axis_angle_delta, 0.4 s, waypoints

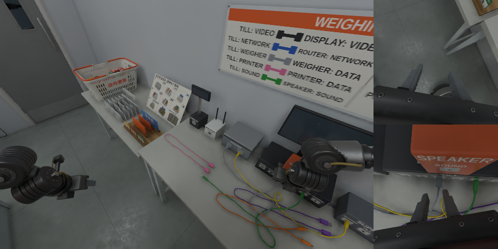R 432 -411 79, 36 -19 -91, -47 -88 0, 30. L 402 414 111, 42 6 -91, 15 -99 1, 56. Base. Head 0 42. Camera 134 0 683, 74 0 -67, 0 -100 0

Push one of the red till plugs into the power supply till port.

right position: -1.2 0.0 3.6; rotation: -0.01 -0.01 1.00 17.2
left position: -0.1 -0.1 -0.1; rotation: 0.06 0.09 0.99 0.8; gripper: 2.3
base: 0.0 0.0 0.0
head: -0.5 0.1
